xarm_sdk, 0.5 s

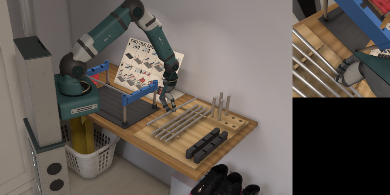R 539 -43 65, 20 -57 -80, -27 75 -60, 7, tips 15 35 124, 23 58 125, 7 57 125. Base. Camera -290 -1240 929, 43 76 -48, 88 -48 2
arm.set_servo_cartesian([538.7, -43.3, 65.2, -142.9, 0.2, -160.4])
arm.set_gripper_position(65)
arm.move_thumb(15.2, 35.3, 124.1)
arm.move_index(23.3, 57.8, 124.8)
arm.move_middle(6.8, 57.5, 125.3)
base.move(0.0, 0.0, 0.0)

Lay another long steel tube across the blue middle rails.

arm.set_servo_cartesian([535.0, -38.1, 173.8, -142.9, 0.3, -162.6])
arm.set_gripper_position(0)
arm.move_thumb(15.9, 45.5, 121.1)
arm.move_index(22.8, 53.8, 123.5)
arm.move_middle(6.3, 52.5, 123.2)
base.move(0.2, 0.0, 0.0)
